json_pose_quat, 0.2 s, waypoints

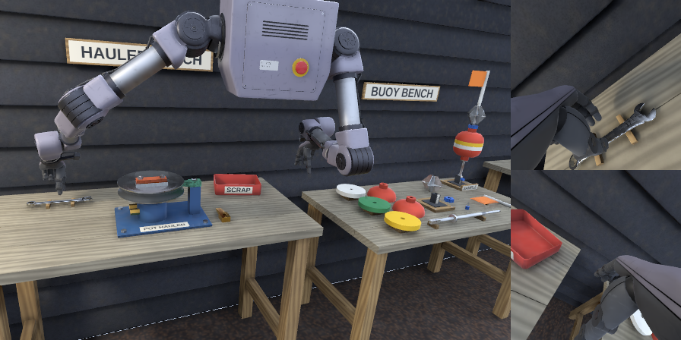R 330 -290 143, 0 0 -100, 100 0 0, 96, tips 15 -12 123, 26 105 124, 5 106 125, -16 106 122, -40 102 103. L 346 658 64, -1 1 -100, -99 -15 1, 31, tips 15 -24 125, 23 -70 125, 5 -70 126, -11 -40 66, -27 -38 59. Base. Camera -994 326 580, 91 -28 -31, -27 -96 8
{"right": {"position": [0.330, -0.290, 0.143], "rotation": [0.001, -0.707, -0.707, 0.000], "gripper": 0.096, "thumb": [0.015, -0.012, 0.123], "index": [0.026, 0.105, 0.124], "middle": [0.005, 0.106, 0.125], "ring": [-0.016, 0.106, 0.122], "little": [-0.040, 0.102, 0.103]}, "left": {"position": [0.346, 0.658, 0.064], "rotation": [0.001, 0.758, -0.653, -0.009], "gripper": 0.031, "thumb": [0.015, -0.024, 0.125], "index": [0.023, -0.070, 0.125], "middle": [0.005, -0.070, 0.126], "ring": [-0.011, -0.040, 0.066], "little": [-0.027, -0.038, 0.059]}, "base": [0.000, 0.000, 0.000]}

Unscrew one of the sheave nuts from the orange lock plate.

{"left": {"position": [0.347, 0.657, 0.065], "rotation": [0.002, 0.756, -0.655, -0.005], "gripper": 0.032, "thumb": [0.015, -0.022, 0.125], "index": [0.023, -0.072, 0.126], "middle": [0.005, -0.068, 0.125]}}
